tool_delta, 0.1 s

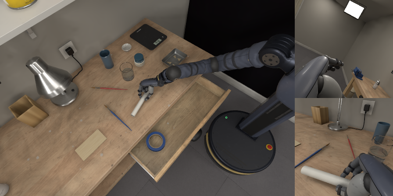R -78 832 456, -32 84 -44, -87 -7 49, 9, tips 15 29 124, 15 61 126, 6 44 63, -10 41 57, -22 41 52. L 370 557 -90, -93 24 29, 35 29 89, 96, tips 15 12 123, 21 -106 124, 4 -106 125, -13 -107 122, -28 -104 102. Camera 1029, -6 88 47, 100 7 0

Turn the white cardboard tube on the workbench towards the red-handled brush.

R512493507510502485491t501512497i501489497m500501499r499501500l500501499 L500500500
